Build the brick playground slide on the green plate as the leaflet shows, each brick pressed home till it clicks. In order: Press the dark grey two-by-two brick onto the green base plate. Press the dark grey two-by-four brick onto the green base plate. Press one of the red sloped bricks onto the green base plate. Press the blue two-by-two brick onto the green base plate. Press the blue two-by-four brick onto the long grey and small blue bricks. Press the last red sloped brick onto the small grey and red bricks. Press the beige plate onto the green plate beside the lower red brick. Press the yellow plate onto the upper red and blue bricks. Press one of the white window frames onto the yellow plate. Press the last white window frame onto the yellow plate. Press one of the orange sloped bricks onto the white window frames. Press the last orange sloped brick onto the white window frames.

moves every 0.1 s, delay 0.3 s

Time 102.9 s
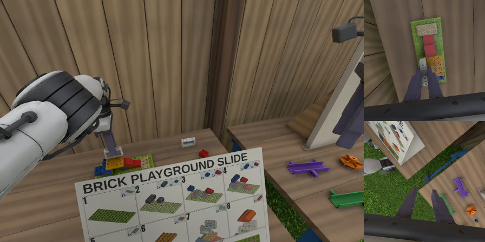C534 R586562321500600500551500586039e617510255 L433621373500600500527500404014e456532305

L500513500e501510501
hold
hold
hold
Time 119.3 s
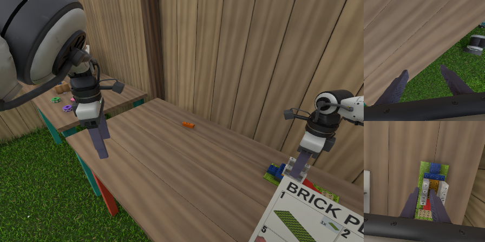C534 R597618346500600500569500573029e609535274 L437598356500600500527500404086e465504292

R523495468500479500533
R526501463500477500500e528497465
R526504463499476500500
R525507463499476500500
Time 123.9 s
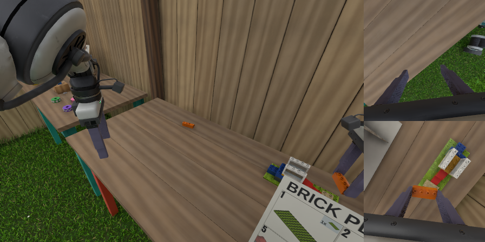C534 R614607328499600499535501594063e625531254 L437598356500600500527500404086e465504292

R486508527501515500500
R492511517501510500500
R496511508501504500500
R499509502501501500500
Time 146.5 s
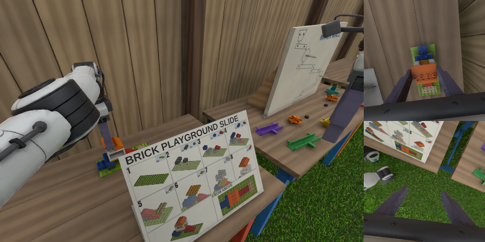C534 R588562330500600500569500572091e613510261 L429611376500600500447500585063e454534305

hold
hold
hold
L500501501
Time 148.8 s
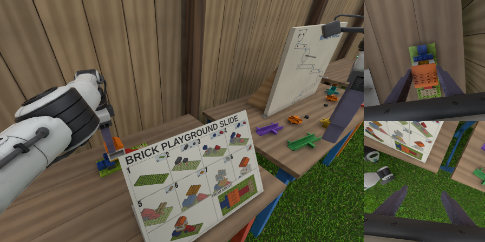C534 R588562330500600500569500572091e613510261 L430616376501600500447501585063e453538306

hold
hold
L500491500
L499481499500500500524
L497473494
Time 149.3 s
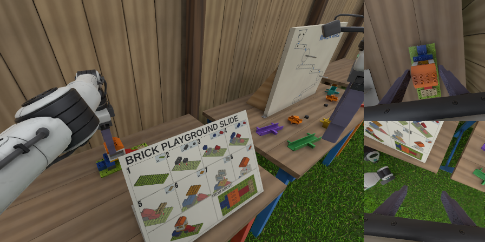C534 R588562330500600500569500572091e613510261 L430616376500600499447501585076e453538306

L493471486
L488473477e520473490
L484478470e520473489
L484485469
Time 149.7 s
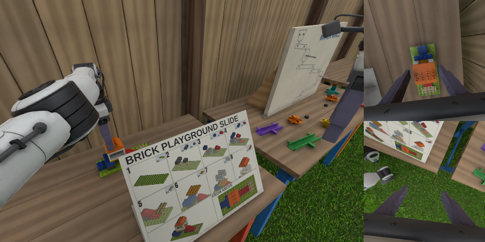C534 R588562330500600500569500572091e613510261 L429609375500600499447501585076e455534305

L486490474
L490495481
L494498488
L497500494
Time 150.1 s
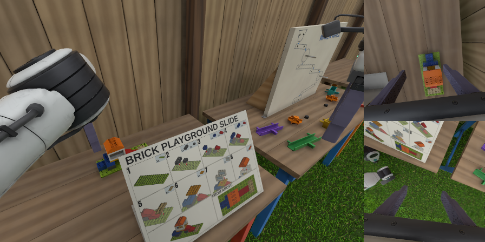C534 R588562330500600500569500572091e613510261 L423599364501600500447500585100e463523301

hold
hold
hold
hold
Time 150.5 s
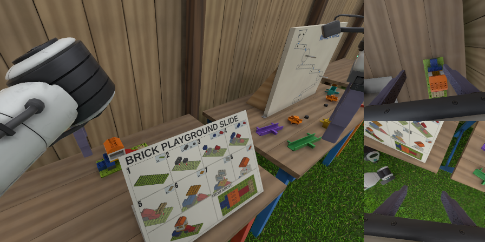C534 R588562330500600500569500572091e613510261 L420598358501600500447501585100e465521299

hold
hold
hold
hold
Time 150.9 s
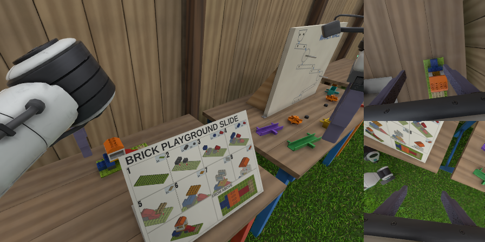C534 R588562330500600500569500572091e613510261 L420598358500600499447501585100e465521299

hold
hold
hold
hold
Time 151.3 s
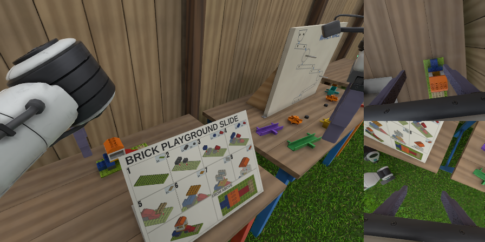C534 R588562330500600500569500572091e613510261 L420598358500600499447501585100e465521299

done
